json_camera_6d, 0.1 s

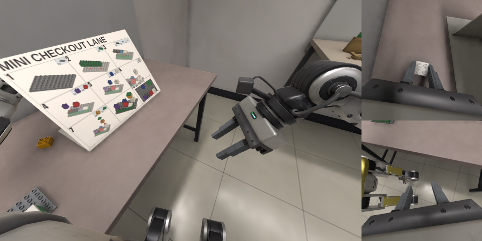R 99 61 311, -59 57 57, -2 -72 70, 48. L -460 -141 623, 39 16 91, 79 44 -42, 30. Base. Camera 372, 0 -70 -72
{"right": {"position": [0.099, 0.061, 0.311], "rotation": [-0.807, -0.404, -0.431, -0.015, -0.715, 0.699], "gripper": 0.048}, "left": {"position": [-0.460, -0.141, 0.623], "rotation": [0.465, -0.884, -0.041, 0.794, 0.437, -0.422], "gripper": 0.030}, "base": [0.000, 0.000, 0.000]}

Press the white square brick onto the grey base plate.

{"right": {"position": [0.099, 0.061, 0.311], "rotation": [-0.807, -0.404, -0.431, -0.015, -0.715, 0.699], "gripper": 0.048}, "left": {"position": [-0.460, -0.142, 0.623], "rotation": [0.466, -0.884, -0.040, 0.794, 0.437, -0.423], "gripper": 0.020}, "base": [0.000, 0.000, 0.000]}
